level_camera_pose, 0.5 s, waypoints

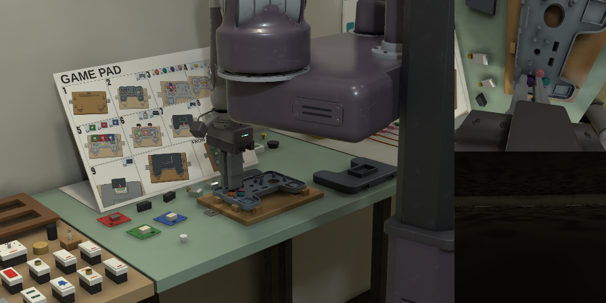R 15 520 1709, -19 97 17, 66 0 75, 32. L -10 499 1301, 0 100 0, 62 0 -79, 13. Base. Camera 546, -1 32 95, 100 4 0
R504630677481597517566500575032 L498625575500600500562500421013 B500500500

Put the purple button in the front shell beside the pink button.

R504631677481597517566500575032 L498626575500600500562500421009
